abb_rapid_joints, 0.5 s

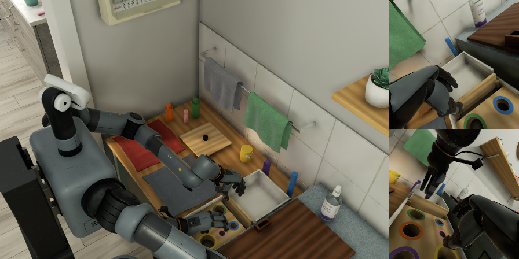R joints 47 72 -117 132 -36 -99 138, 409 -231 99, 56 -15 -82, 76 -32 57, 58, tips 17 10 124, 27 84 125, 6 84 125, -16 84 121. L joints 56 12 -74 87 19 -75 86, 549 -161 105, 1 -12 -99, -100 8 -2, 36, tips 17 -20 124, 26 -73 125, 6 -73 125, -15 -73 121. Torso joints 661. Base. Camera -88 -843 1354, 40 59 -70, 83 -56 0
T_ROB_R: MoveAbsJ [47.2,72.2,-116.7,132.1,-36.1,-98.8,138.3], vmax, fine, tool0;
T_ROB_R: g_MoveTo 58.1;
T_ROB_R: Set_thumb [16.8,9.6,123.7];
T_ROB_R: Set_index [26.9,84.0,125.3];
T_ROB_R: Set_middle [5.6,84.3,124.6];
T_ROB_R: Set_ring [-15.9,84.0,121.4];
T_ROB_L: MoveAbsJ [55.6,12.5,-74.0,87.5,18.5,-75.1,86.3], vmax, fine, tool0;
T_ROB_L: g_MoveTo 36.2;
T_ROB_L: Set_thumb [17.0,-20.2,123.9];
T_ROB_L: Set_index [25.9,-72.9,125.3];
T_ROB_L: Set_middle [5.6,-73.1,124.7];
T_ROB_L: Set_ring [-14.9,-73.2,121.0];
Set_torso [660.7];
Set_base [0.0,0.0,0.0];

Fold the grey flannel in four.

T_ROB_R: Set_thumb [16.9,9.2,123.7];
T_ROB_R: Set_index [27.1,83.0,125.3];
T_ROB_R: Set_middle [5.6,84.0,123.9];
T_ROB_R: Set_ring [-16.2,83.7,121.4];
T_ROB_L: MoveAbsJ [44.9,5.5,-63.3,84.9,8.0,-77.8,75.0], vmax, fine, tool0;
T_ROB_L: g_MoveTo 36.4;
T_ROB_L: Set_thumb [17.1,-20.3,124.0];
T_ROB_L: Set_index [25.6,-73.0,125.3];
T_ROB_L: Set_middle [5.6,-73.2,124.7];
T_ROB_L: Set_ring [-15.2,-73.7,120.9];
